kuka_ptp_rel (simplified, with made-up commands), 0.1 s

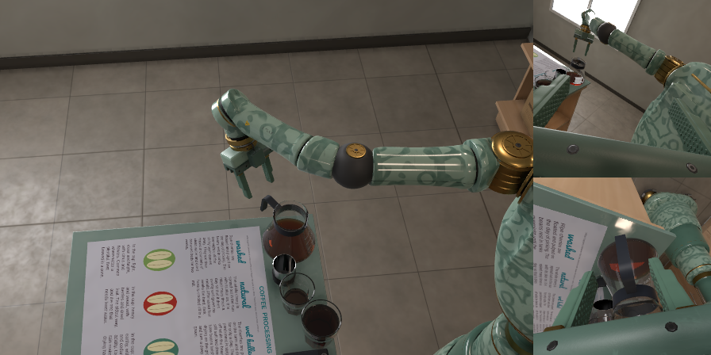R joints 92 43 93 46 35 142 -44, 278 -685 136, 5 38 -93, -99 16 1, 58. L joints 59 19 -20 94 -88 105 -61, 392 52 392, -39 -92 -7, -91 37 20, 110. Torso joints 555. Camera 931 -139 1311, -47 -37 -80, -63 77 1

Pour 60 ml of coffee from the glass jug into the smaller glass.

R: PTP_REL {A1 -1.25, A2 -0.70, A3 0.60, A4 1.25, A5 1.36, A6 -0.93, A7 0.06}
